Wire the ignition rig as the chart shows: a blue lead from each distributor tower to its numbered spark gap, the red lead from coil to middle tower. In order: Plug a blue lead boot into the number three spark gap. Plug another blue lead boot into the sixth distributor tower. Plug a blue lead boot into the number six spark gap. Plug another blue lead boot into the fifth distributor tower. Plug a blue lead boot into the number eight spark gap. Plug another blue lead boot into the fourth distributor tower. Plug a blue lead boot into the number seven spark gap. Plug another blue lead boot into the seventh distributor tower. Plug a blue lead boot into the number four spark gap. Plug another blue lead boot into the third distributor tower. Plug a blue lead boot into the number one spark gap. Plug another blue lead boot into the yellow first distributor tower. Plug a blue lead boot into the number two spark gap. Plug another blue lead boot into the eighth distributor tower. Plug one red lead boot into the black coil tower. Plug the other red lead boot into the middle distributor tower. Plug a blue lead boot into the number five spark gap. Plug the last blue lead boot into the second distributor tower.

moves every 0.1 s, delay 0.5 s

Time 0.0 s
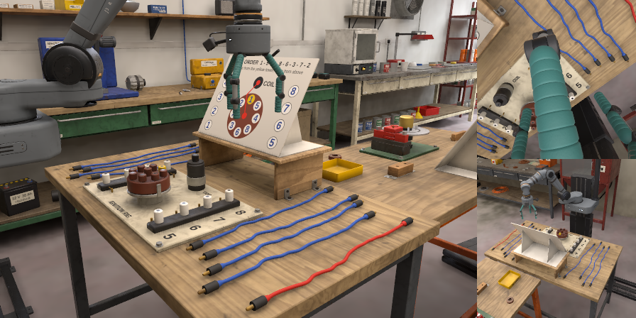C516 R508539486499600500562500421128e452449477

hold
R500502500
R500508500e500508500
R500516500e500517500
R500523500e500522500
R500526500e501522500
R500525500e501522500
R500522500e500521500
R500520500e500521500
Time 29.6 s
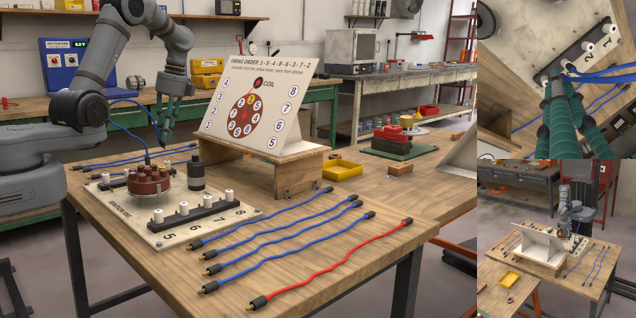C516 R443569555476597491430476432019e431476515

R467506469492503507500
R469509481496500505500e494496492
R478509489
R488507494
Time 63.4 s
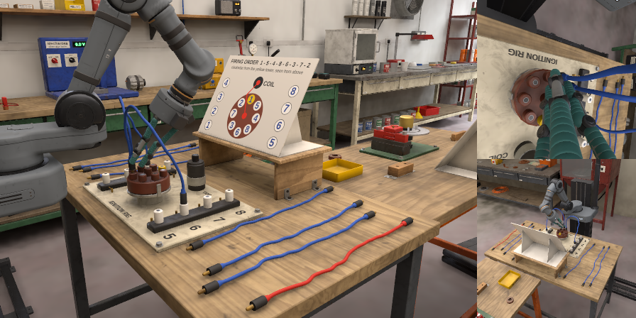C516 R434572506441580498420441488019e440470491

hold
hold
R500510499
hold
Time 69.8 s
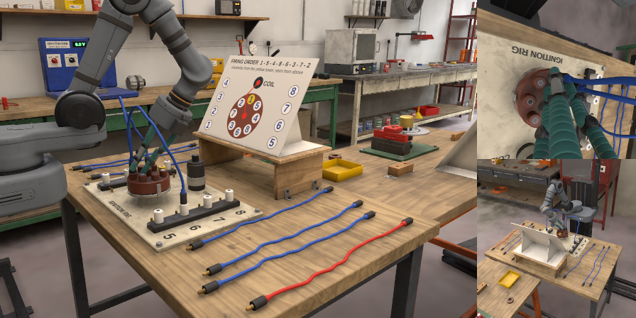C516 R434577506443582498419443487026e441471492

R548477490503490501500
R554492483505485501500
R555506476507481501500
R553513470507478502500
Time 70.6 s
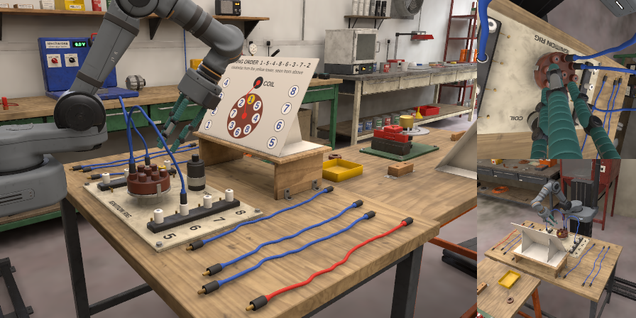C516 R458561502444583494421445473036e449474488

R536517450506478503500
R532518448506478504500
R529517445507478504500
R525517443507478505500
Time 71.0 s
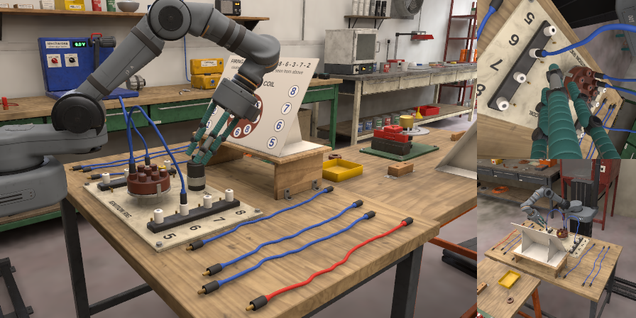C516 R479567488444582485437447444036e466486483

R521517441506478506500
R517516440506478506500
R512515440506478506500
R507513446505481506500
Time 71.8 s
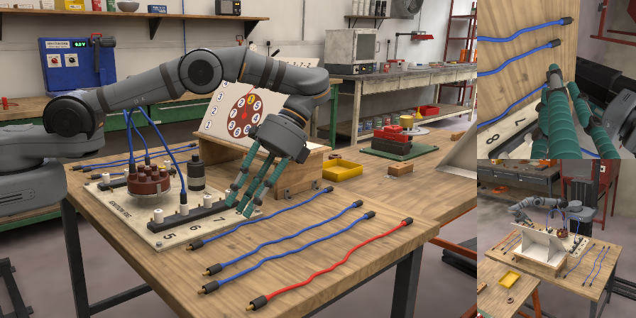C516 R504581442448579468494459409036e484513463

hold
hold
R495505498499499501500
R488512496498499503500
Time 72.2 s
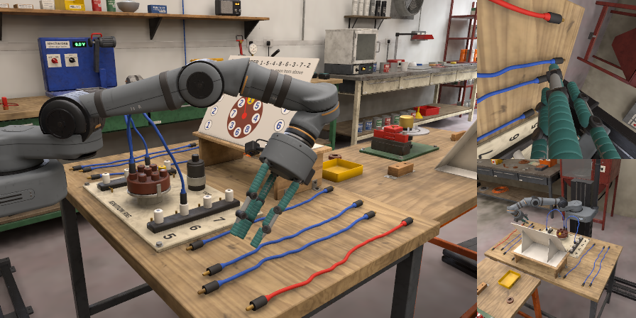C516 R506586423449577462518466408036e485517454

R483518494498499504500
R480521493498499505500
R480521492498499504500
R482520491498499503500
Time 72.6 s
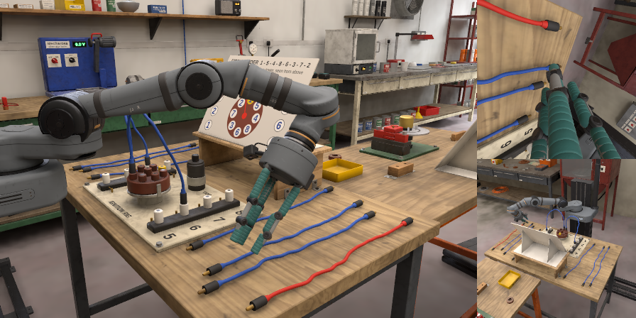C516 R506586420450577460522466408036e485517453

R486515492
R490512493
R494508495
R496504497500500500464
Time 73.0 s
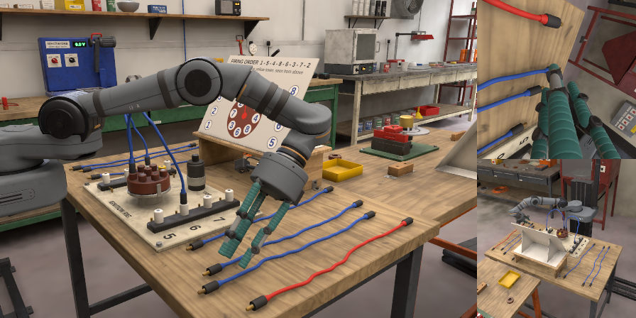C516 R499594417446572457525465410036e485516453

R498502499
R499502499
hold
hold
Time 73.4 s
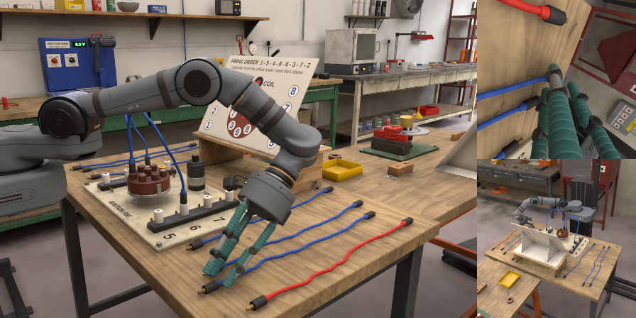C516 R492601414444570455527464411036e485516451

hold
hold
hold
R500499500
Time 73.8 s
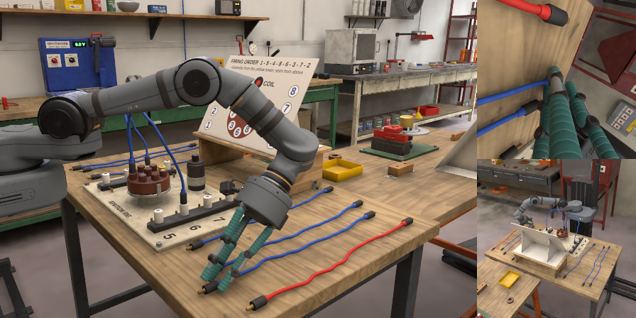C516 R491602413444570455527464411024e485516451

R500497500
R500494500
R500490500
R500487500
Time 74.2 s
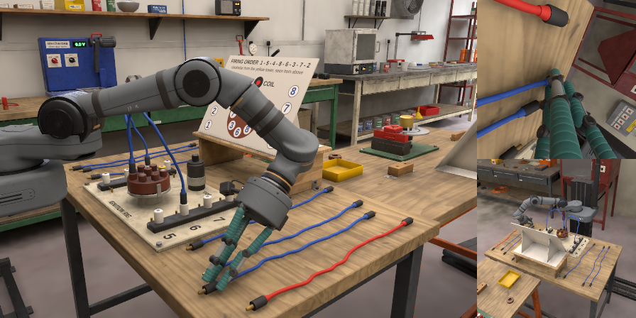C516 R491602413444570455527464411020e485516450

R499484500
R499482500
R500484500
R499488500
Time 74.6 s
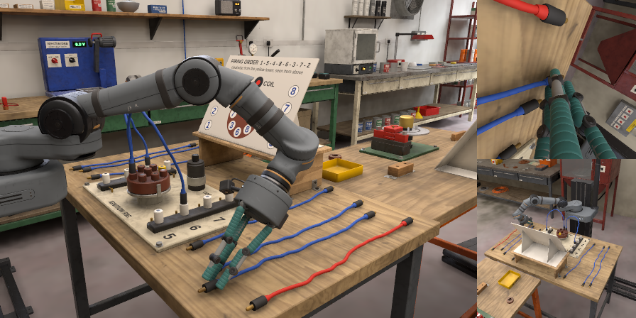C516 R491601413445570455527464411020e484515450

R499494500
hold
hold
hold
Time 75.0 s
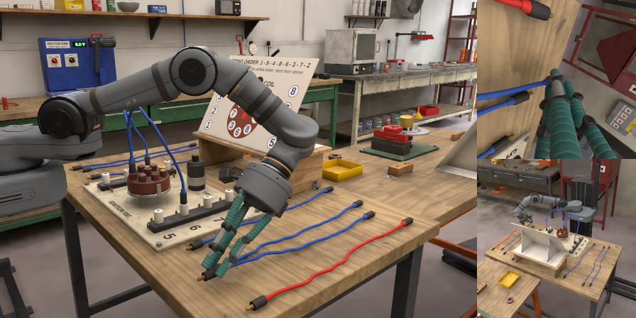C516 R491594413445570455527464411020e483510451

hold
hold
hold
hold
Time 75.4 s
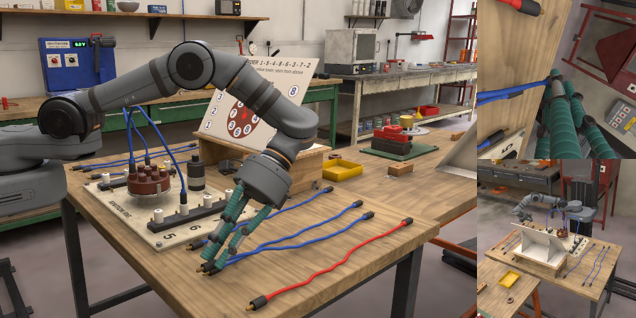C516 R491591413444570455527464411020e482508451

hold
hold
hold
hold
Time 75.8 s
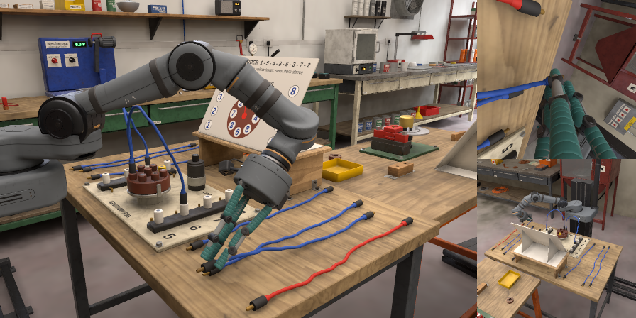C516 R491591413444570455527464411020e482508451

hold
hold
hold
hold
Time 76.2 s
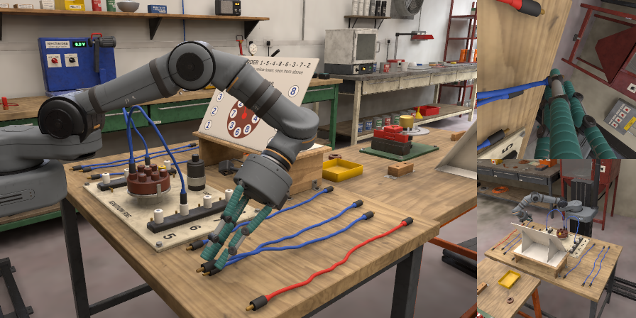C516 R491591413444570455527464411020e482508451

hold
hold
hold
hold
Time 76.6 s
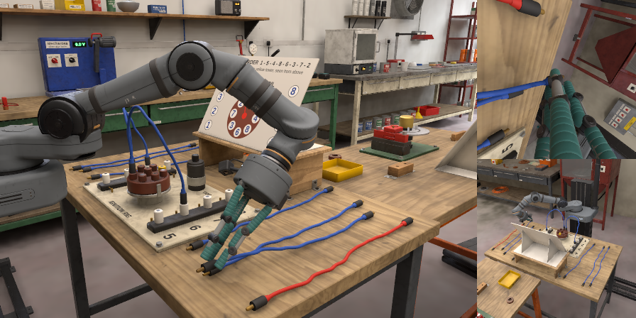C516 R491591413444570455527464411020e482508451

hold
R502497511508497502500
R504494523516493504500
R505492534523489505500
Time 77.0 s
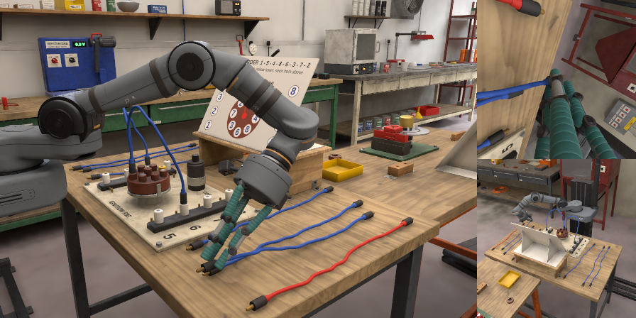C516 R491591413444570455527464411020e482508451

R505491541527486506500
R506490543529485506500
R506489543530485505500
R505489544530484503500
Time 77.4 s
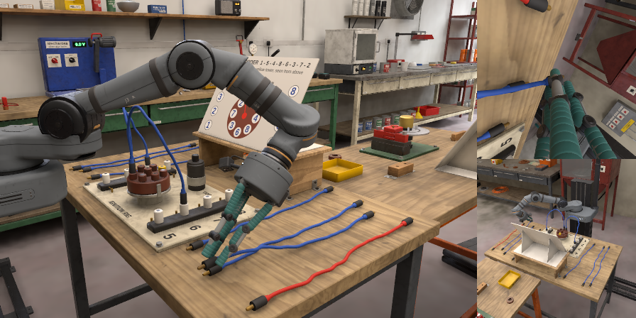C516 R492590416444572459531472409020e482507451

R505489544530484502500
R505489543529484501500
R506490543530484499500
R506489543530484497500
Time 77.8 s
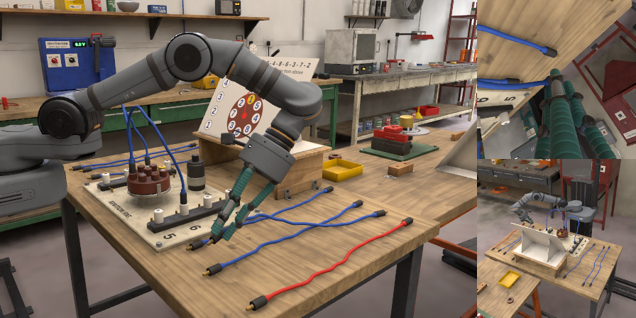C516 R494586433444580478551512415020e480504453

R506488543529484496500
R506489543529484495500
R506489543529484493500
R506488543529484492500
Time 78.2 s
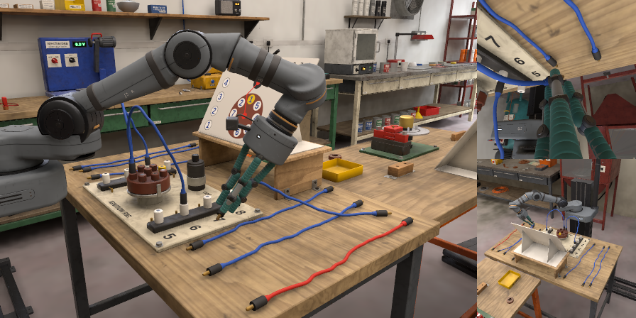C516 R496581453445584501568545443020e480503454

R506488543529485491500
R505492543527486490500
R502497541524488490500
R497509533517492492500
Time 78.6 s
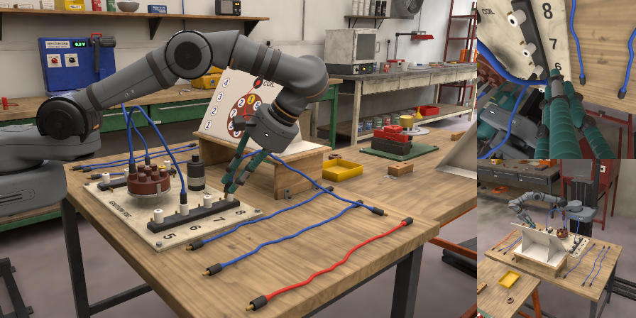C516 R499576472447581524581557485020e480503454

R493519521508497496500
R494519510
R498514503
R500508500
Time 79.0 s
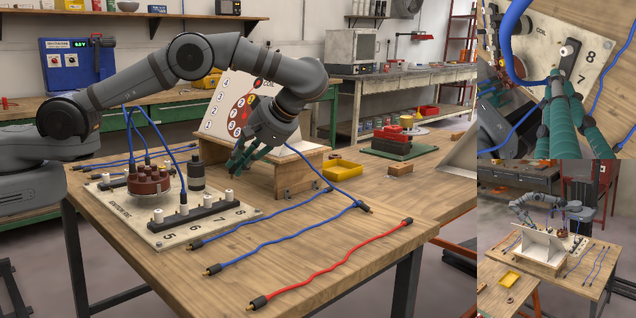C516 R501572491449573545586544526019e480504456

R500503499500500499500
hold
hold
hold
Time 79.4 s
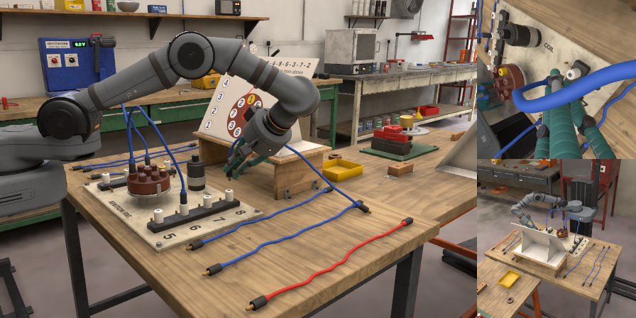C516 R498579499450570551587536535019e480503459

hold
R499502500
R498505500
R499507500
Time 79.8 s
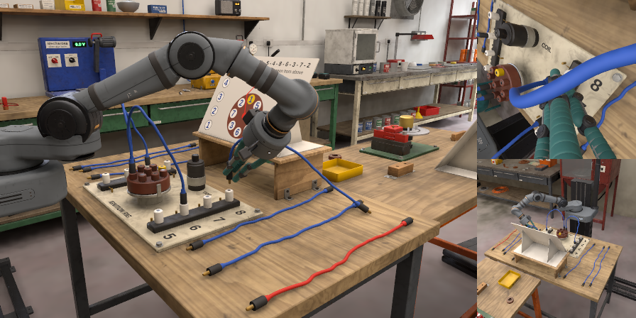C516 R498580499451571551587535535020e480503459

R500508500
R501507500
R500506500
R500506500
R500506500
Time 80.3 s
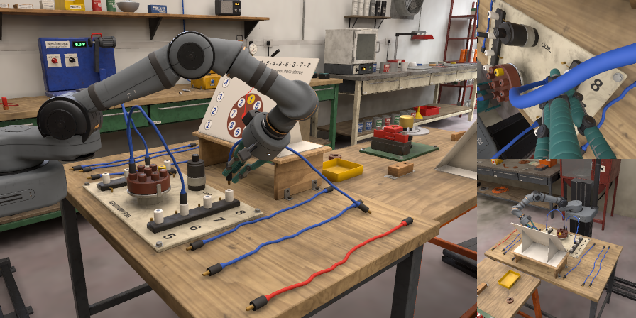C516 R498581499451571551587535535019e480503459

hold
R500502499
hold
hold
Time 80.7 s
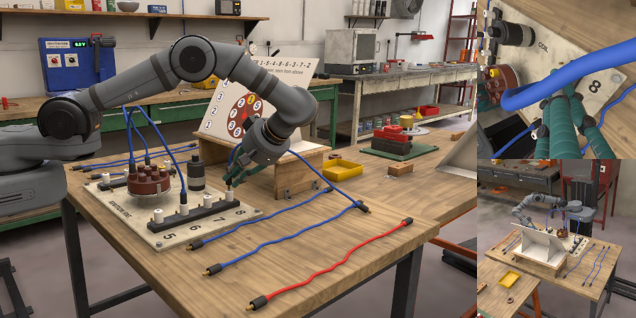C516 R498584499451571551587535535020e481505459

hold
R500505499
R500509499
R500511499
